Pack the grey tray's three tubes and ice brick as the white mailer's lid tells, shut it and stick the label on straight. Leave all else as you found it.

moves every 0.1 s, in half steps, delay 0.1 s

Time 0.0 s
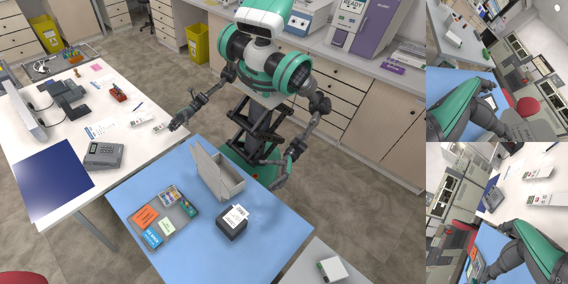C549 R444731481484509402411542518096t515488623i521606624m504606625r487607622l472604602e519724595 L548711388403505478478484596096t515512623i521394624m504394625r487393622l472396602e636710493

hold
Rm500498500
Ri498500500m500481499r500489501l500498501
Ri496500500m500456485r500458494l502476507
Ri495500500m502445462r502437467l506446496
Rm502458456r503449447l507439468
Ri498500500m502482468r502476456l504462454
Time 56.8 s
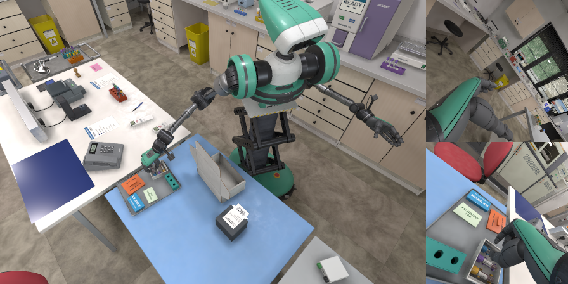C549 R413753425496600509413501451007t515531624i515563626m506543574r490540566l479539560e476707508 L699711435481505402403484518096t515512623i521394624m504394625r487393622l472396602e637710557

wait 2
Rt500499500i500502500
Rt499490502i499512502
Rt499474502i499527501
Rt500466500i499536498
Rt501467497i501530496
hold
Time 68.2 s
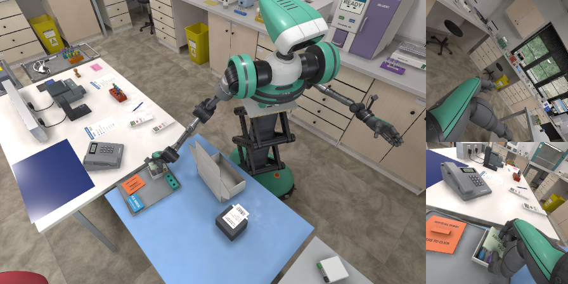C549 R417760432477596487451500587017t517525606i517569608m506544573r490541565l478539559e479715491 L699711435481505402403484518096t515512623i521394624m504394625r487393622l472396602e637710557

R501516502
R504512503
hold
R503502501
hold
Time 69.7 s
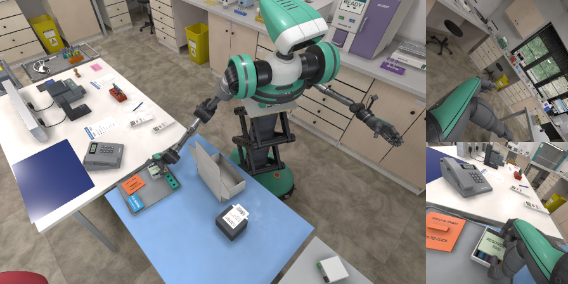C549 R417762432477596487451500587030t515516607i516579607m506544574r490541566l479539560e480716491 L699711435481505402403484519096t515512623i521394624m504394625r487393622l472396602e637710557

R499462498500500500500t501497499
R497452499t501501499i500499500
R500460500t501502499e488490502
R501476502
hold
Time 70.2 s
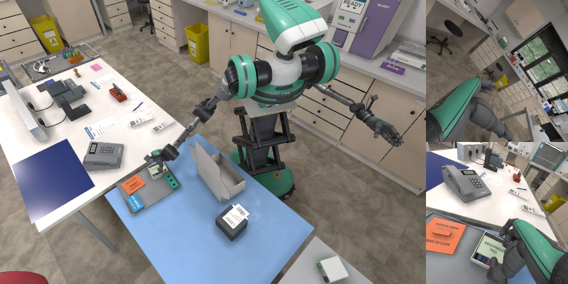C549 R417754432477596486451501587032t516515607i516579608m506544574r490541566l479539560e478714492 L699711435481505402403484518096t515512623i521394624m504394625r487393622l472396602e637710557

R500500500
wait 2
Rt501499503i500502505m500500504
Rt502493511i501510513m499502519
Rt500484516i502520516m499522541
Rt498476512i507520511m500547545
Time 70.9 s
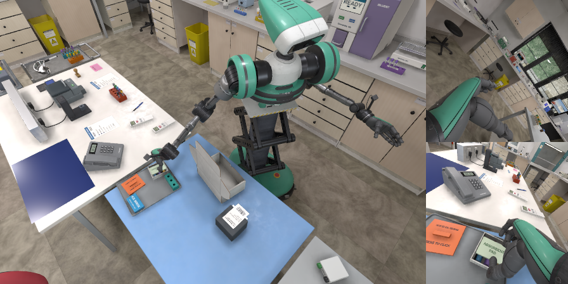C549 R417754432477596487451501587039t517511614i516586618m505544586r490541566l479539560e478714492 L699711435481505402403484519096t515512623i521394624m504394625r487393622l472396602e637710557

Rt500481505m501551530
Ri503506500m501537510
Rt500496500i502503500m501523501
Rt498498500
hold
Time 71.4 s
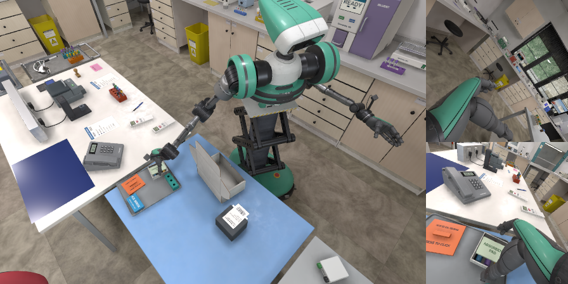C549 R417754432477596487451501587096t516488623i522606624m506603626r490541566l479539560e478714492 L699711435481505402403484518096t515512623i521394624m504394625r487393622l472396602e637710557

hold
R478496485504496495500t500503501i501496501m500496500
R453492469509490491500t500509501i501491500m500490500
R429486450510484485500t500511501i500490500m500488500
R418486443513482482500t500512500i500493499m500489500
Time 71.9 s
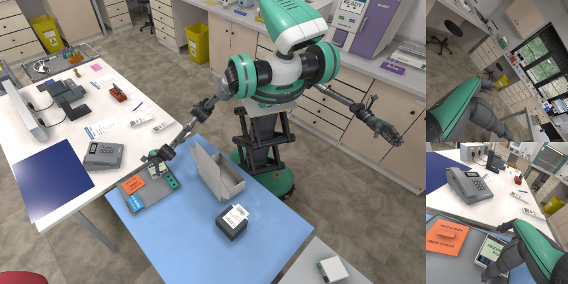C549 R411753428482598489447499585089t515494624i524596627m506600625r490541566l479539560e473711484 L699711435481505402403484519096t515512623i521394624m504394625r487393622l472396602e637710557

R412484437514480483500t500511500i500492499m500488500
R412484437514480483500t500512500i500489500m500488500
R419494442512480484500t500514500i500489500m500488500
R430504452511484487500t500512500i500488500m500488500
R456522474507490492500t500510500i500488500m500488500
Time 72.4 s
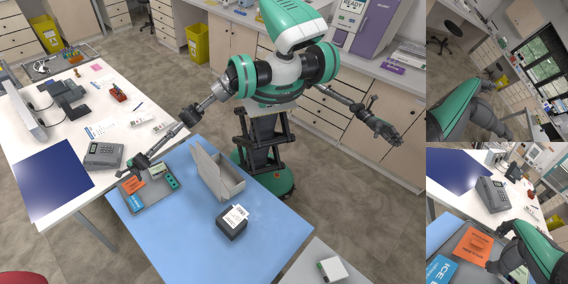C549 R392751413499600499434500575053t515513624i524581626m506581626r490541566l479539560e463694459 L699711435481505402403484519096t515512623i521394624m504394625r487393622l472396602e637710557

R482532492t500509500i500488500m500488500
R499528498t500509500i500495500m500494500
R502512499499500503500t500503500i500495500m500495500
Rt500503500
Rm500498499
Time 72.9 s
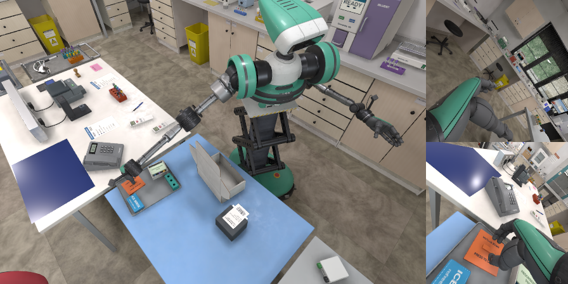C549 R388756411501600501432500573029t515524625i524568626m506568626r490541566l479539560e463692453 L699711435481505402403484519096t515512623i521394624m504394625r487393622l472396602e637710557

R500500500t501507499i500496499m500496499r500500498l500500498
Rt500501500i500499500m500499500r500499500l500499500
Rt500501500
Rr500500501l500500501
Ri500501500m500501500
R500506500
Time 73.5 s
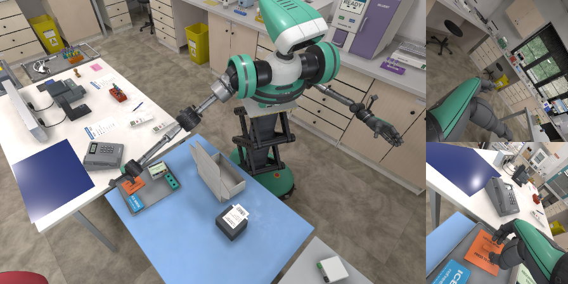C549 R388756411501600501432500573024t515527624i524566626m506566625r490540566l478539560e463692453 L699711435481505402403484518096t515512623i521394624m504394625r487393622l472396602e637710557

R500516500
R501526497
R501528497
R499522498
hold
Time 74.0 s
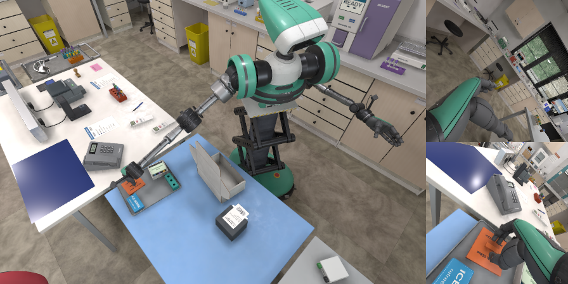C549 R388761411501600501432500573024t515527624i524566625m506566625r490540566l478539560e465691450 L699711435481505402403484518096t515512623i521394624m504394625r487393622l472396602e637710557

hold
hold
hold
Rt500503500i500497500m500497500
Rt500505500i500495500m500495500
Rt500505500i500495500m500495500
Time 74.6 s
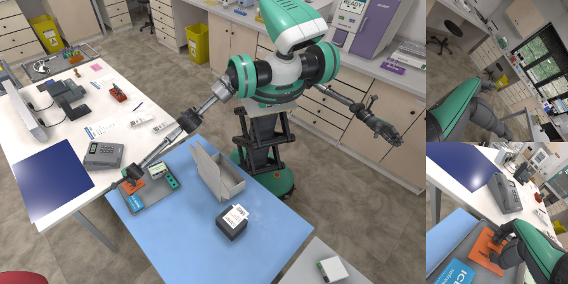C549 R388761411501600501432500573019t515530624i524564626m506564625r490540566l478539560e465691449 L699711435481505402403484518096t515512623i521394624m504394625r487393622l472396602e637710557

Rt500505500i500494500m500495500
Rt500504500i500494500m500495500
Rt500504500i500494500m500495500
Rt499500500m500495500
Rt500503499i500498499m500499499
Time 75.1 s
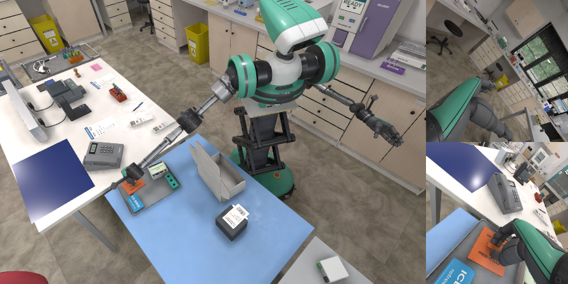C549 R388761411501600501432500573009t515533625i524557626m506557626r490540566l478539560e465691449 L699711435481505402403484518096t515512623i521394624m504394625r487393622l472396602e637710557

Rt501509497i499497498m500498498r500500499l501500498
Rt501514496i499496498m500497498r500500497
Ri499495498m500495498l501500497
Ri499494498r500500497
Rr500500497l501500497
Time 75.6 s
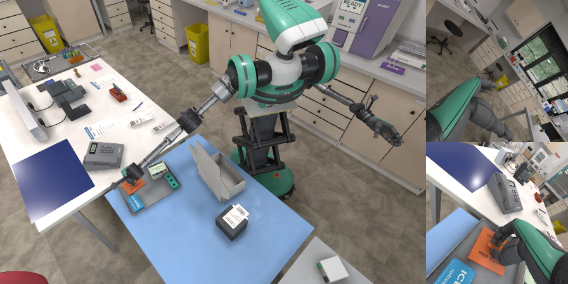C549 R388761411501600501432500573008t515535624i524557625m507558625r490540563l479539557e465691449 L699711435481505402403484518096t515512623i521394624m504394625r487393622l472396602e637710557

Rr500500497
R500500500r500500497l500500498
Rm499494497r500500497l500500498
R500490500
R500472500t502511496r500501498l500501498
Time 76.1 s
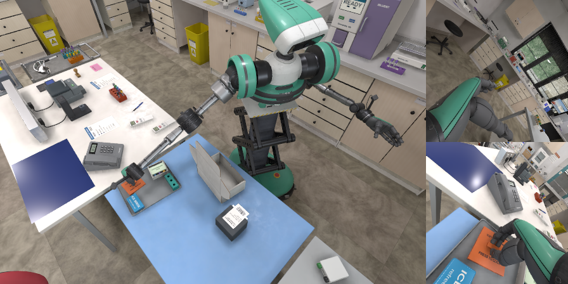C549 R388761411501600501432500573007t515535624i524557625m507558625r490540559l479539553e465691450 L699711435481505402403484518096t515512623i521394624m504394625r487393622l472396602e637710557

R503460501500494500500
R506458503500482500500
R513472507500466500500r499501499l500501499e483524580
R517484509500454500500
R520494512501446497500
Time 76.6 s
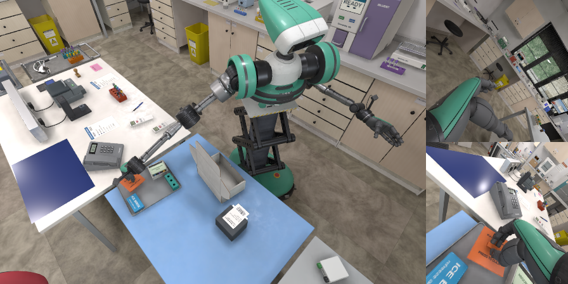C549 R390753412500600501419500558007t516535624i524557625m506557625r490541557l478541552e461696465 L699711435481505402403484519096t515512623i521394624m504394625r487393622l472396602e637710557

R521496513499444498500m500495498r500501499l500501499
R519496514500444500500
R518496513500446500500
R520496512500446500500
R520496512500446500500
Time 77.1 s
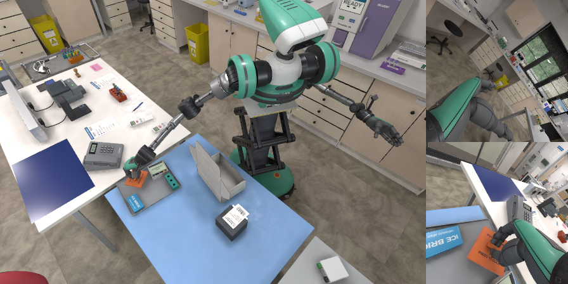C549 R394752415501600501401501514007t516535624i524557625m507558625r490542556l478542551e462700485 L699711435481505402403484519096t515512623i521394624m504394625r487393622l472396602e637710557

R520496512500444500500e506496568
R518496513500444500500e506490563
R518496513499446498500e506488561
R520496512499446498500e508486555
R521498513500446500500
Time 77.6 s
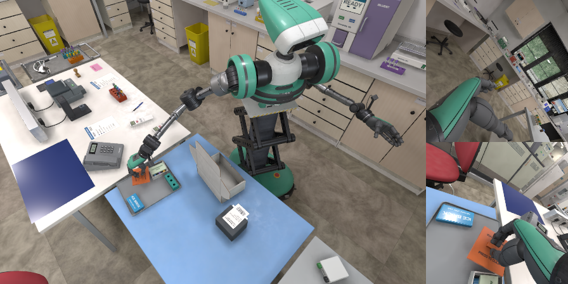C549 R399751418501600501406501467007t516535624i524557625m507558625r490542556l478542551e464698500 L699711435481505402403484519096t515512623i521394624m504394625r487393622l472396602e637710557

R520496512500444500500
R519498514499444498500
R518496513499444498500
R519498514500446500500
R518496513500446500500
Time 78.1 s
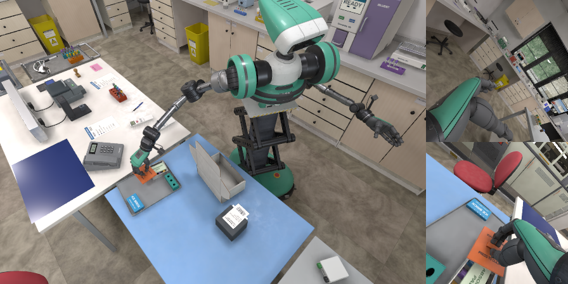C549 R404750422500600501432501427007t516535624i524557625m507558625r490542556l478542551e464692510 L699711435481505402403484518096t515512623i521394624m504394625r487393622l472396602e637710557

R518496513500446500500
R518496513500444500500e505500509
R518496513499444498500e508510502
R519498514499444498500
R518496513500444500500
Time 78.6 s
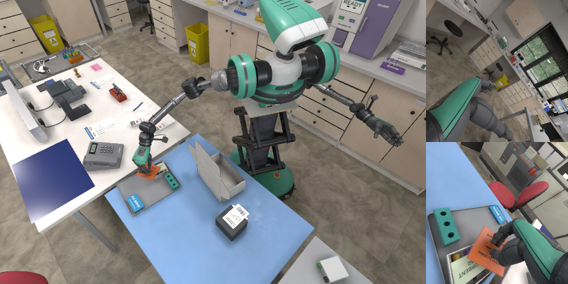C549 R409750425500600501472501404007t516535624i524557625m507558625r490542556l478542551e464691513 L699711435481505402403484519096t515512623i521394624m504394625r487393622l472396602e637710557

R518496513500444500500
R520496512500444500500
R519498514500444500500
R518496513500444500500
R518496513500444500500
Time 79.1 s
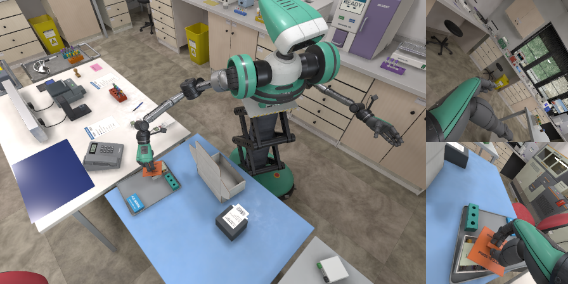C549 R413749428500600500515500401007t516535624i524557625m507558625r490542556l478542551e463691511 L699711435481505402403484518096t515512623i521394624m504394625r487393622l472396602e637710557

R517498511502450499500
R515504510502458499500
R508506507500472500500
R505504504500486500500
hold
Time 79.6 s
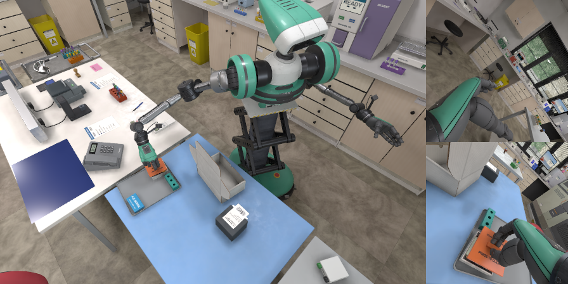C549 R416749430500600500549500413007t516535624i524557625m507558625r490542556l478542551e460690506 L699711435481505402403484519096t515512623i521394624m504394625r487393622l472396602e637710557

R500500500
hold
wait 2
R503512505500502500500
R504522511500504500500
R504526511
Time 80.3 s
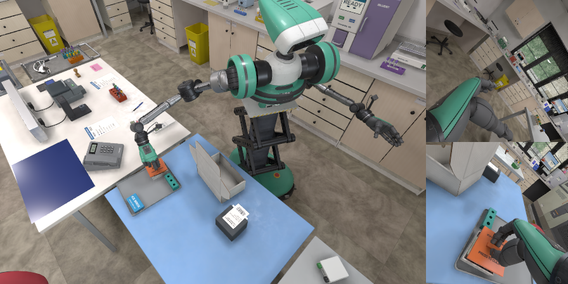C549 R417752431500600501548501412007t516535624i524557625m507558625r490542556l478542551e461691506 L699711435481505402403484518096t515512623i521394624m504394625r487393622l472396602e637710557

R503520505
R501518502
R500514500
R500508500
hold
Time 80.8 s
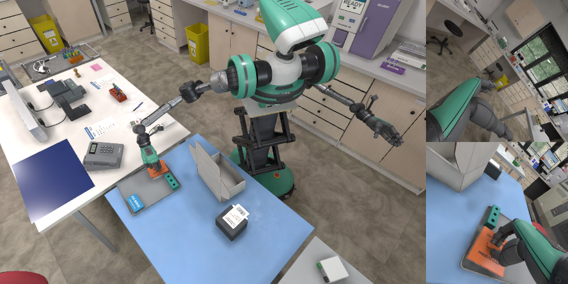C549 R417756432500600501548500412007t516535624i524557625m507557625r490542556l478542551e462692506 L699711435481505402403484518096t515512623i521394624m504394625r487393622l472396602e637710557

hold
R500506500
R500510500
R500512500
R500516500
R498518501
